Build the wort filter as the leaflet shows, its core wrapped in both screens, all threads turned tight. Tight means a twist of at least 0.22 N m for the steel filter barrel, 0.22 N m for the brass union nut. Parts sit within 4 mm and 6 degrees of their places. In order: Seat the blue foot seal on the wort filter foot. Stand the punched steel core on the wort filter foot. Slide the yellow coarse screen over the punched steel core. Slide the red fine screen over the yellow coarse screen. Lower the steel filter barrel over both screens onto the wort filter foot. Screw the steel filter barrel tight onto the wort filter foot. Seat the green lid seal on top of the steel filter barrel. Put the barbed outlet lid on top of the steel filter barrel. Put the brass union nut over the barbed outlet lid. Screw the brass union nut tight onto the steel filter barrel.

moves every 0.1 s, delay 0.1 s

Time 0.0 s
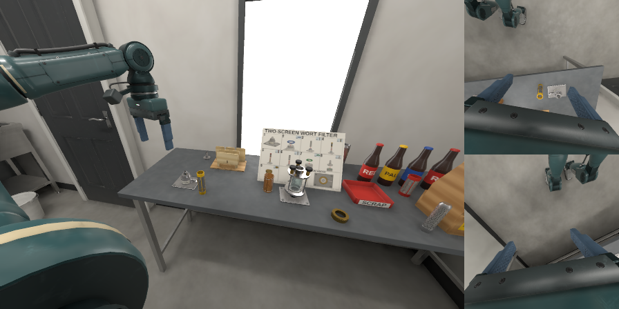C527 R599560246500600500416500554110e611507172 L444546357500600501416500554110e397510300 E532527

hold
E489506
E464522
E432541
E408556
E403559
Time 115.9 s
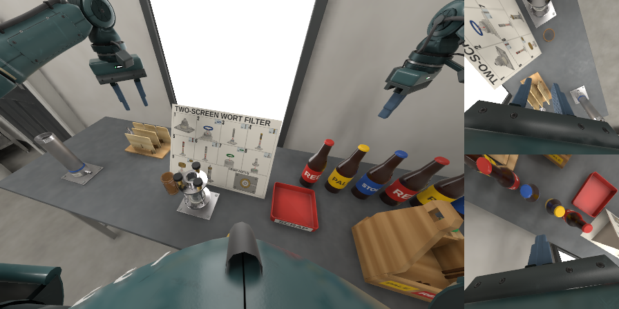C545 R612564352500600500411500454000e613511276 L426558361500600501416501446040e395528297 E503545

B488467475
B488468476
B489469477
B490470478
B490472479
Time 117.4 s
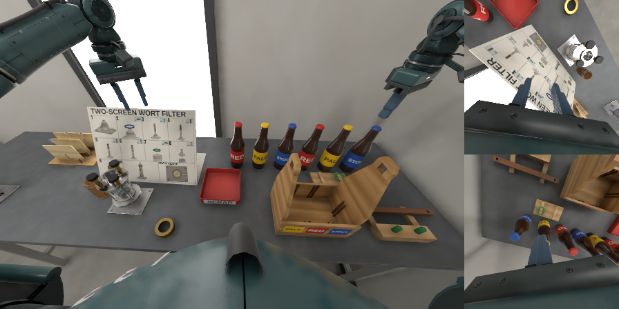C545 R612564352500600500411500454000e613511277 L426558361500600501416501446040e394528297 E503545

B498495496
B499497498
hold
hold
hold
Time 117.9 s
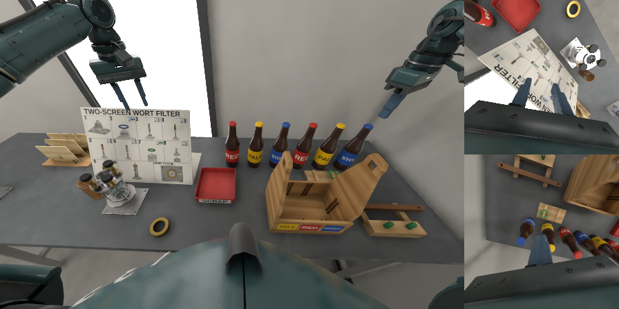C545 R612564352500600500411501454000e613511276 L426558361500600501416501446040e395528297 E503545

R499511500
R498525500501499500500
R498539500501498501500
R498547500502498501500e511524499
R497551501502498501500
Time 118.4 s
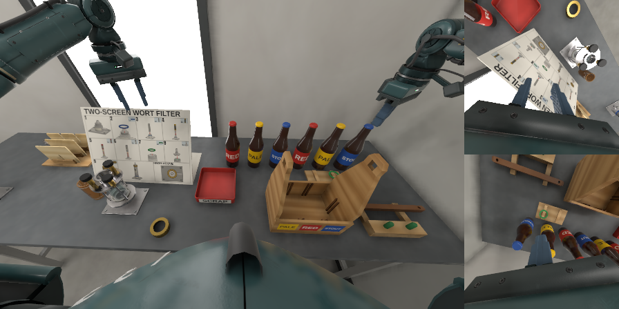C545 R611574352500600501412500453000e615515276 L426558361500600501416501446040e395528297 E503545

R497552501502498501500
R496552501502498501500
R496552500502498501500
R497550500502498501500
R497547501502498501500
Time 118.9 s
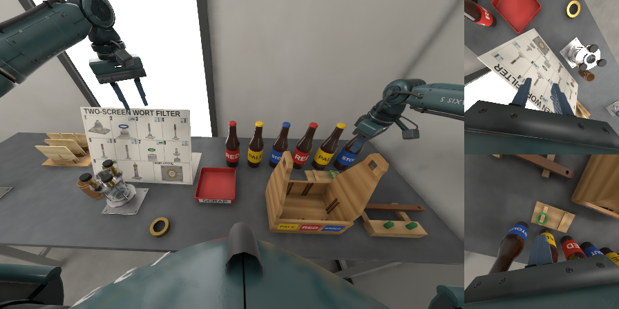C545 R609605352497600505414500449000e618530278 L426558361500600501416501446040e395528297 E503545

R498538501
R499527500
R500513500
R500504500
hold
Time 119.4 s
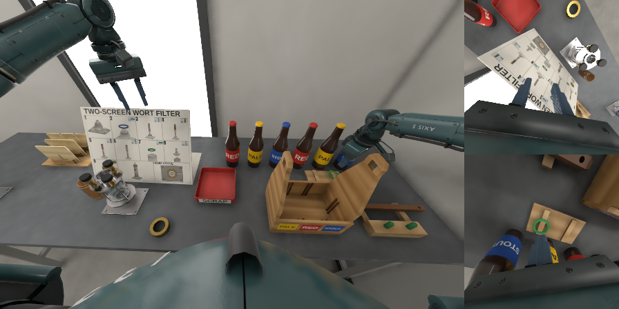C545 R608620352496600506415500448000e617535280 L426558361500600501416501446040e395528297 E503545

hold
R500510499
R500521499
R500528500
R500529500
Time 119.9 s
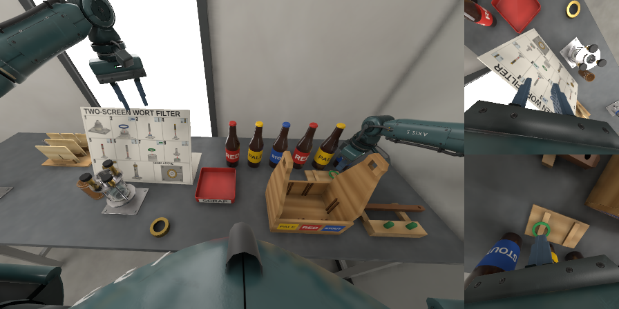C545 R608626352496600506415500448000e617537281 L426558361500600501416501446040e395528297 E503545

R500523500
R500514500
R500506500
R500502500500500500511
Re498496502
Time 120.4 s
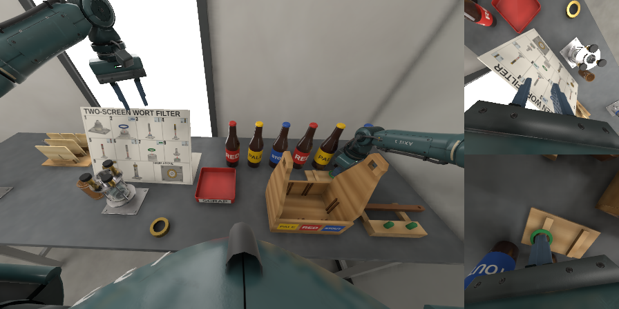C545 R608634352496600506415500448000e615542283 L426558361500600501416501446040e395528297 E503545

hold
hold
R500499500
R500489499
R500475500
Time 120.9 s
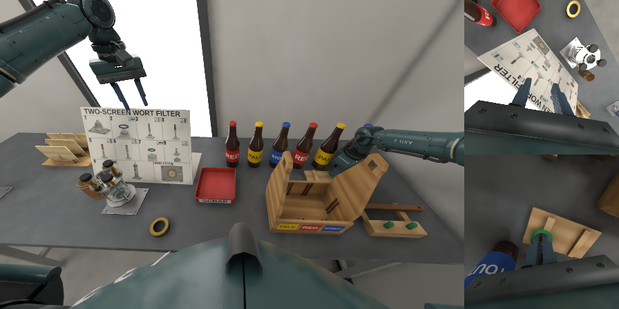C545 R608634352496600506415500448006e614541284 L426558361500600501416501446040e395528297 E503545

R500460500
R500450500
R500446499
R500445499
R500445500
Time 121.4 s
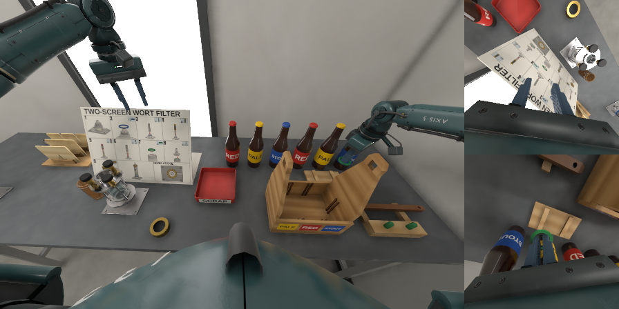C545 R608610352497600506414500448006e618531278 L426558361500600501416501446040e395528297 E503545

R500445500
R500446500
R500446500
R500445500
R499446499500499500500e494478497
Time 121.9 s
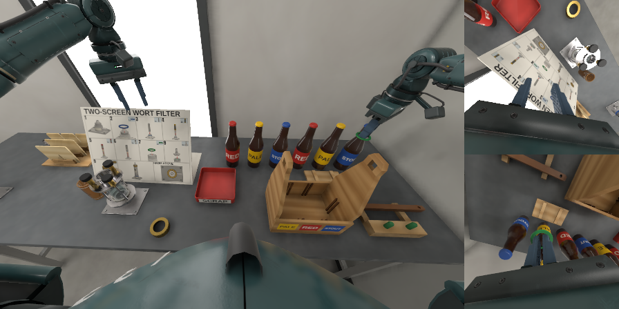C545 R608579352497600506414500448006e619521274 L426558361500600501416501446040e395528297 E503545

R494447498500495500500
R487451496500490500500
R472467490500486500500
R457483486500484500500
R450494483500484500500
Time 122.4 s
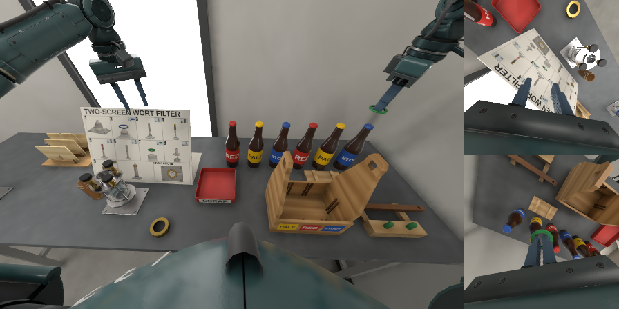C545 R599556349496600506424501435006e616511272 L426558361500600501416501446040e395528297 E503545

R448498482499484500500
R447500482499483500500
R447501483500483500500e492491504
R448501483500483500500e490490506
R448502482500483500500e488492509
